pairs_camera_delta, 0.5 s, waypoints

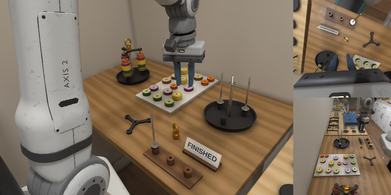R 116 -49 676, 12 84 52, -91 -11 39, 26. Base. Camera 1393, -11 -85 -52

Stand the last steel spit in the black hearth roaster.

position x=-107 y=+65 z=-62 rotation rx=+0.0 ry=-0.4 rz=+0.6 | base forward=+0 left=+0 turn_left=+0.0
